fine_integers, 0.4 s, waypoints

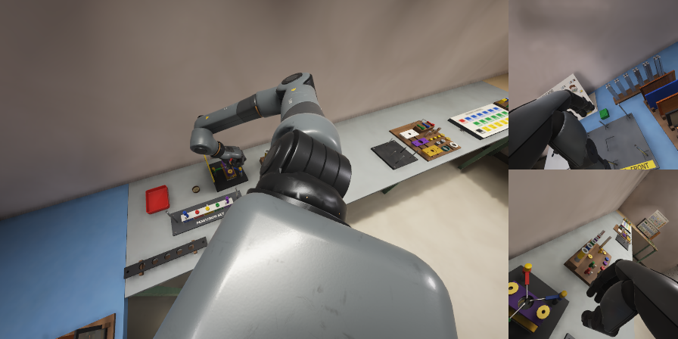R 367 -469 180, -2 1 -100, -65 -76 1, 22, tips 17 27 123, 25 66 124, 6 66 125, -13 40 67. L 329 402 347, 0 1 -100, -51 -86 -1, 96, tips 17 13 122, 29 -106 123, 6 -107 125, -18 -107 121. Base. Head -65 54. Camera 81 -67 799, 25 -54 -81, -91 -42 0
36689,-46882,17989,-29454,10877,409,2247,1669,2730,12311,2525,6605,12435,560,6649,12450,-1307,3993,6691,32894,40238,34748,-30217,8273,14,9600,1687,1264,12196,2906,-10598,12349,560,-10690,12459,-1799,-10703,12099,0,0,0,-11397,9380

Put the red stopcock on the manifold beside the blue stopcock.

31080,-57170,17855,-29363,11264,332,2218,1637,2725,12284,2531,6594,12432,560,6682,12439,-1324,3992,6703,32853,40244,34748,-30212,8270,10,9600,1684,1264,12196,2906,-10597,12349,560,-10690,12459,-1799,-10703,12099,-2,0,0,-11397,9375
